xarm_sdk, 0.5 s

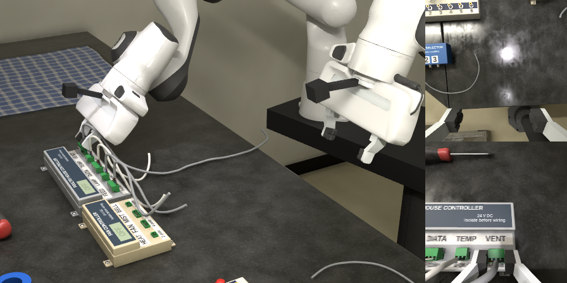R 867 -324 54, 69 -14 -71, -20 -98 0, 19. L 701 220 181, 36 -10 -93, -26 -97 0, 80. Camera 1434 773 598, -58 -70 -42, -76 65 -2
right.set_servo_cartesian([867.1, -324.4, 54.4, 179.8, -44.9, -11.4])
right.set_gripper_position(205)
left.set_servo_cartesian([700.7, 220.3, 181.0, 180.0, -22.0, -15.0])
left.set_gripper_position(850)

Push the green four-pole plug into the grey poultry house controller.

right.set_servo_cartesian([866.1, -324.0, 45.3, 179.8, -45.1, -11.4])
right.set_gripper_position(3)
left.set_servo_cartesian([700.8, 220.6, 180.9, 179.9, -22.0, -14.9])
